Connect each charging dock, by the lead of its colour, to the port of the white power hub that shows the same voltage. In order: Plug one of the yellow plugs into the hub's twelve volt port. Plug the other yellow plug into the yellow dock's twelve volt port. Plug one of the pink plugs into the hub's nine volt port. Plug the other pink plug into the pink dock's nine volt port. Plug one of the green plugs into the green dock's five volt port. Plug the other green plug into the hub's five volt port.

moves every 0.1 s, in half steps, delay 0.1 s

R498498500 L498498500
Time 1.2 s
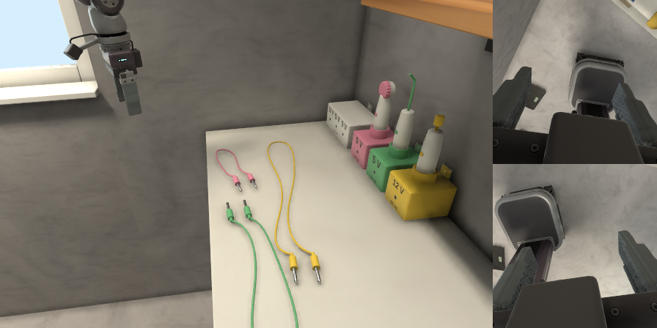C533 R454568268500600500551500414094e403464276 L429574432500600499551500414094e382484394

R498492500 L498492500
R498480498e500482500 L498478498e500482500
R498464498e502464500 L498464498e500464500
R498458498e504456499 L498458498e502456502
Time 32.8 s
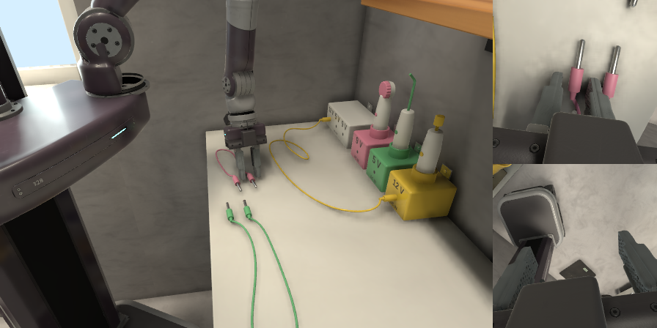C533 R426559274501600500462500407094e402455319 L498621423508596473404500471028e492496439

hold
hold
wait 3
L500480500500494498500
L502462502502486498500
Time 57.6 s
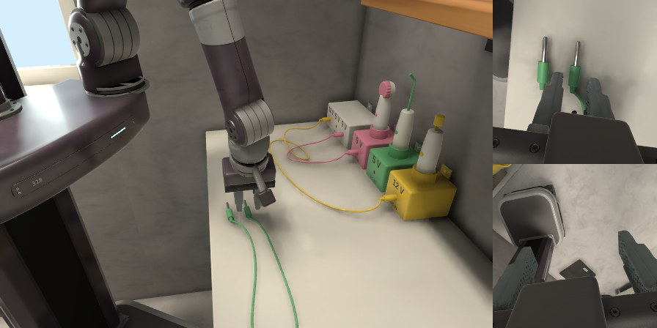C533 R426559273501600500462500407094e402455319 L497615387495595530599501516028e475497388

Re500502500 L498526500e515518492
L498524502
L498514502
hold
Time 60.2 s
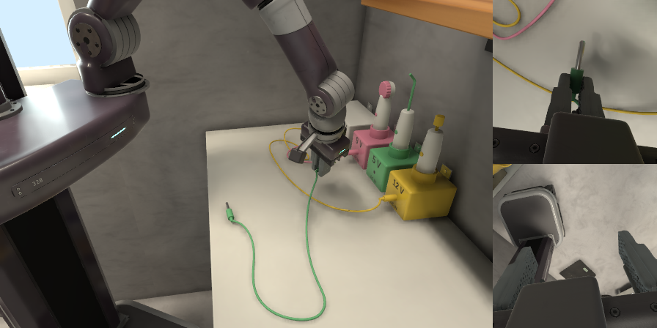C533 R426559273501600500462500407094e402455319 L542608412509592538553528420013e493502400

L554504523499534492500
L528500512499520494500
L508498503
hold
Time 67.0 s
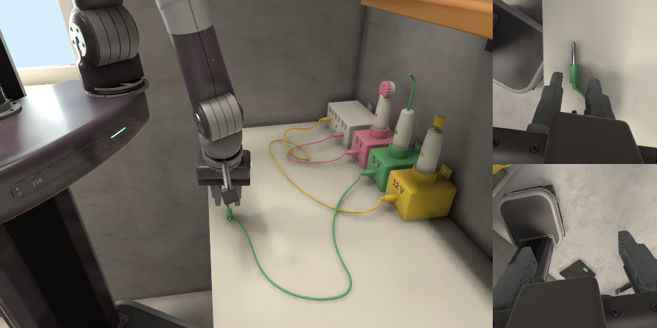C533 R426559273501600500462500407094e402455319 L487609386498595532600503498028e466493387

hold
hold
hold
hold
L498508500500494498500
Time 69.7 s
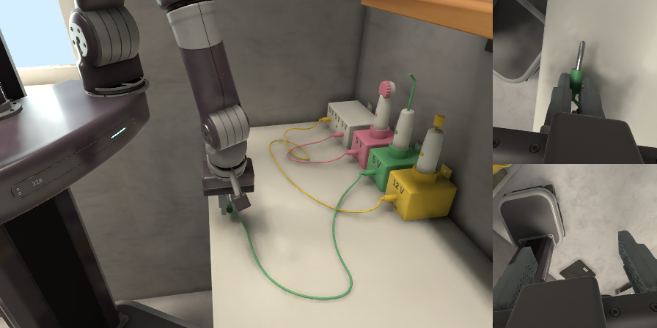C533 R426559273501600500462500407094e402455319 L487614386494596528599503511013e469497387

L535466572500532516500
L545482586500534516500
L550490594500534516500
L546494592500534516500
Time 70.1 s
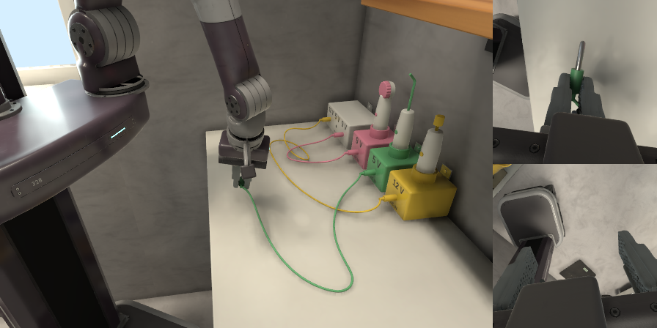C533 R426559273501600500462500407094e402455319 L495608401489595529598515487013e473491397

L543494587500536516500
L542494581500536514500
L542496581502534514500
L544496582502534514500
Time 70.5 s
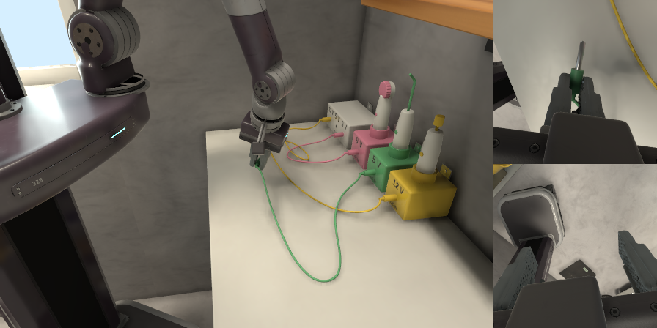C533 R426559273501600500462500407094e402455319 L504607419486594531589526463013e480492407

L549498586503536508500
L553498589502536500500
L556500591503536493500
L558500593503536492500
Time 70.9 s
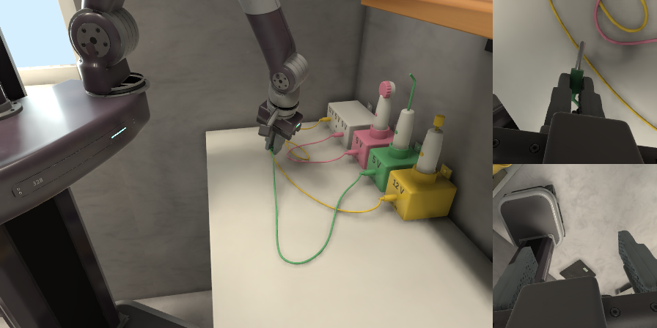C533 R426559274501600500462500407094e402455319 L515607438490593534576530442013e485494417

L560502592503536492500
L562502594503536492500
L562502594505534489500
L560502592505534489500
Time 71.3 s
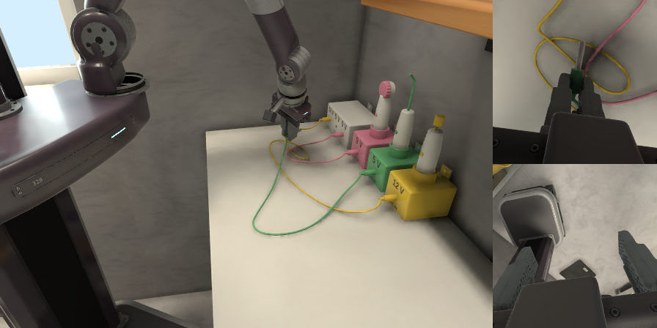C533 R426559274501600500462500407094e402455319 L527608457504593536560527425013e487496428

L560504590503534492500
L559504586503532492500
L547502570503528493500
L534500552503522493500
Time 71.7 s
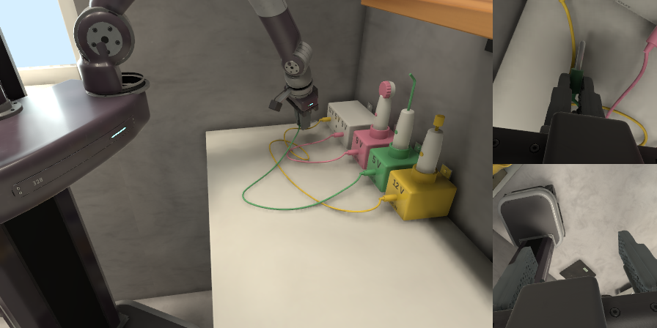C533 R426559274501600500462500407094e402455319 L540609476517592535542525413013e490501440

L518498526
hold
L500496500
L498498500
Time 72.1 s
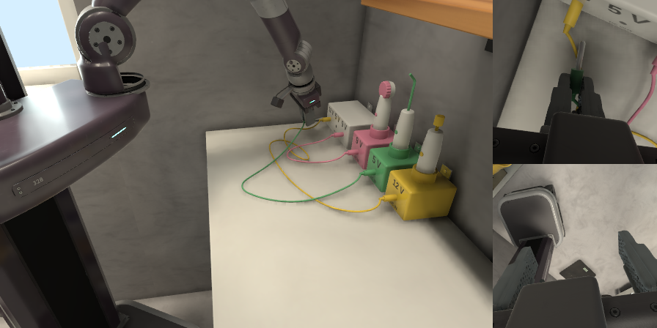C533 R426559274501600500462500407094e402455319 L543610480521591534537525410013e491503444

L498500500500502500500
L503504495500510502500
L509510491501518504500
L514514486503526506500
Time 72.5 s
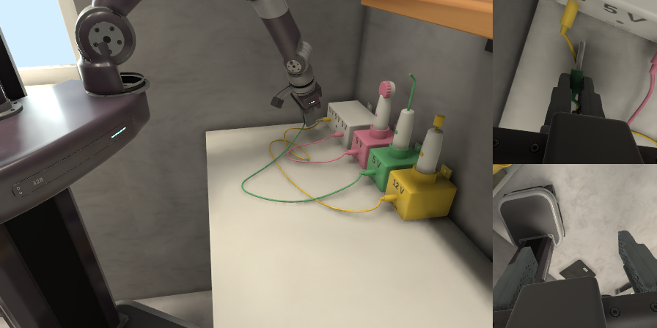C533 R426559274501600500462500407094e402455319 L544610480522592534532526409013e491503444

L516514486505530505500
L516512488503524504500
L517508491500516502500
L520502497
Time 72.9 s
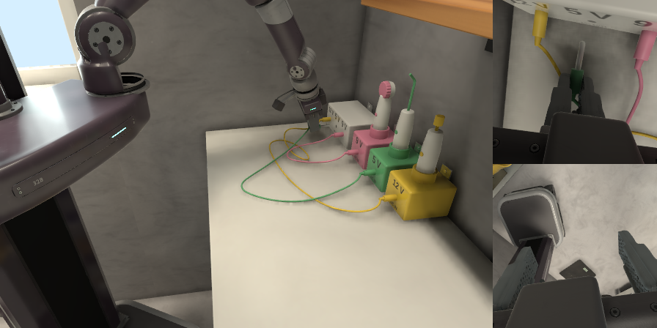C533 R426559274501600500462500407094e402455319 L548614477524592531514528405013e494506444

L520498501
L520498501
L523498503
L525496504502500500500
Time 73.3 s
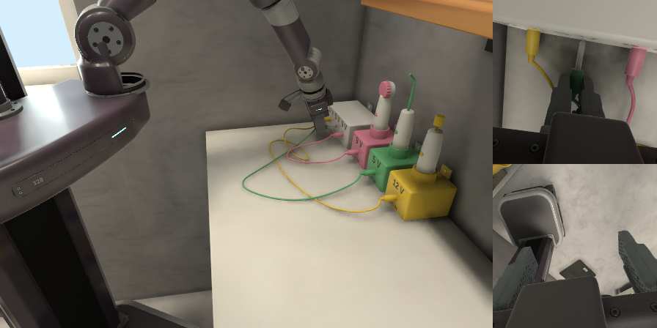C533 R426559274501600500462500407094e402455319 L552614477525592530512528405013e496507444

L527496504
L525496502
L527498502
L525498502
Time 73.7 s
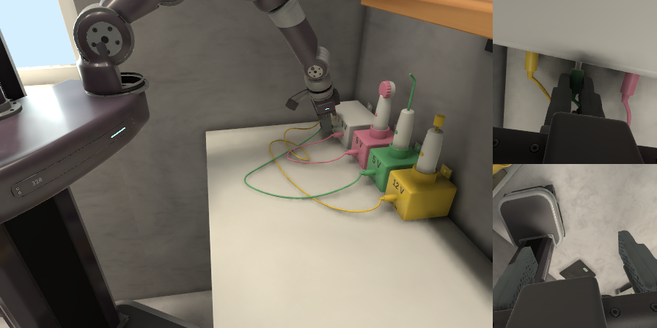C533 R426559274501600500462500407094e402455319 L557614478523592531512529405013e499510444

L529498504
L533498505
L535498505
L533498505
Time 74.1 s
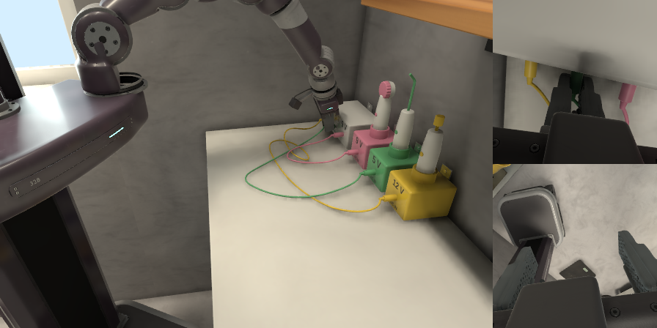C533 R426559274501600500462500407094e402455319 L559614478522592531512529405013e500512444

L529498504
L529496504
L531496504
hold
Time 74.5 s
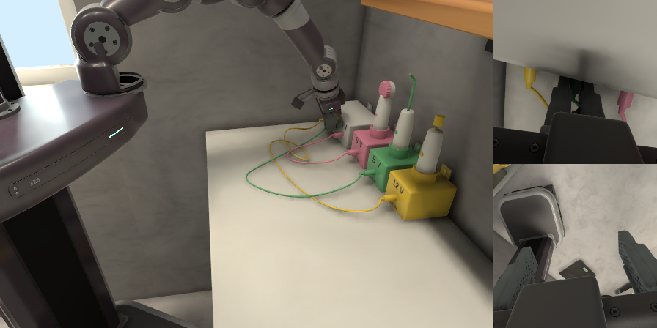C533 R425559273501600500462500407094e402455319 L560614478521593531512529405013e501514444

hold
L512496502
L496496499
L494496499
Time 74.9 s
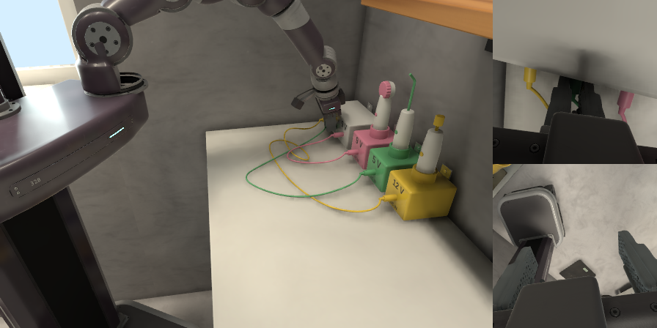C533 R426559274501600500462500407094e402455319 L560614479523592531512529405013e501513444

L493496497
hold
hold
L493496497500500498515
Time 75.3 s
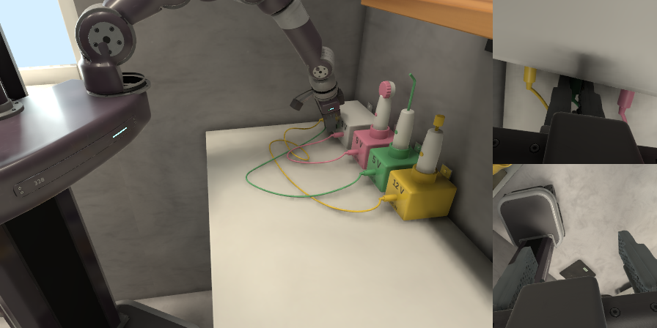C533 R427559274500600500462500407094e402455319 L560614479524592531512529405013e500511444

hold
hold
hold
L495486497
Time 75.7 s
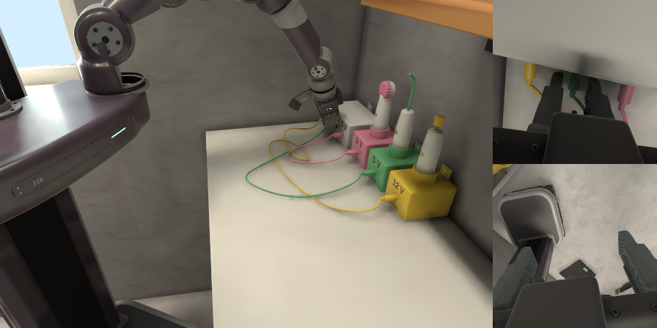C533 R426559274501600500462500407094e402455319 L559614478525592531512529405028e500511444

L488464490
L469442482
L444428478
L426426478
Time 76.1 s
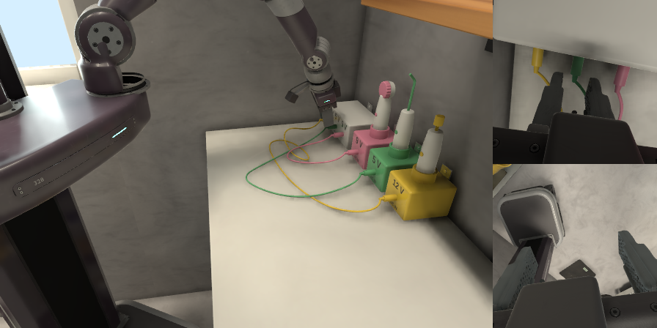C533 R427559274500600500462500407094e402455319 L555606476525592531513529405028e497504443

L415430482
L409438485
L407440485498500502500
L417448488
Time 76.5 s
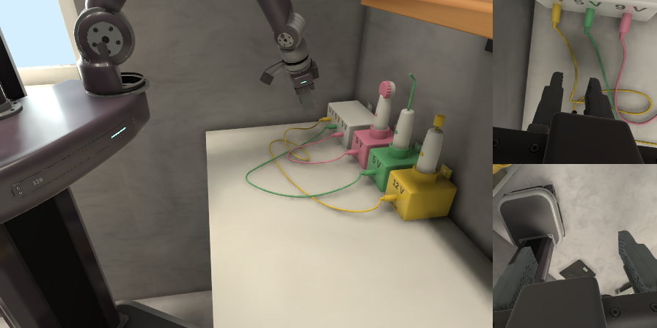C533 R426559274500600500462500407094e402455319 L537591472526591531512529405028e484486439

L434458491
L457474494
L479488497
L494498499
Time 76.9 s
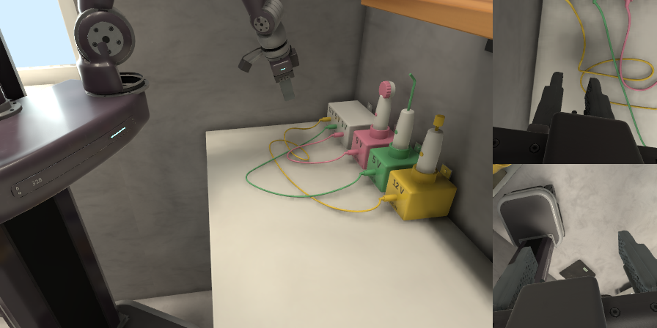C533 R426559274501600500462500407094e402455319 L526584470525592531512529405028e473476437

hold
hold
hold
L498498500500500500540
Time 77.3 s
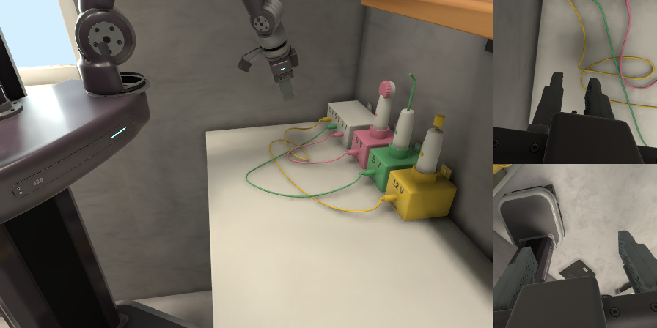C533 R426559274500600500462500407094e402455319 L525584470525592531512529405028e472476436

L498498500500500500540
L498498500500500500540
L498498500500500500526
hold
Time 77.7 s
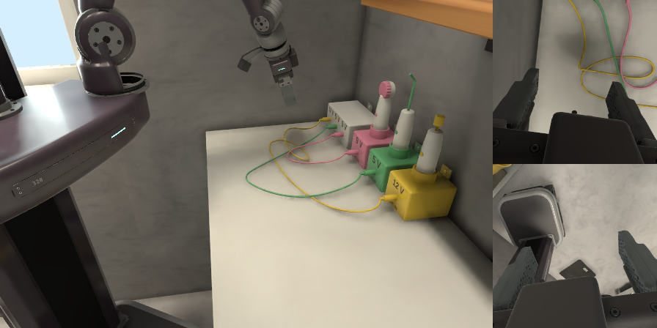C533 R426559274501600500462500407094e402455319 L525584470525592531512529405091e472476436

hold
hold
hold
hold
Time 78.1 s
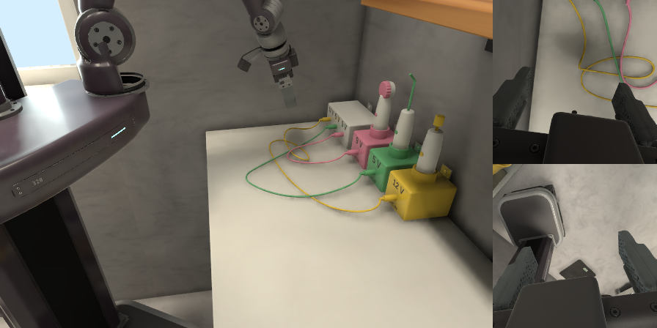C533 R426559274501600500462500407094e402455319 L525584470525592531512529405094e472476437

hold
hold
hold
hold
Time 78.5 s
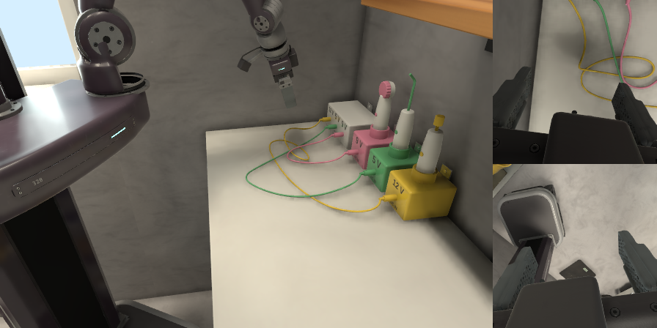C533 R426559274501600500462500407094e402455319 L525584470525592531512529405094e472476437

done
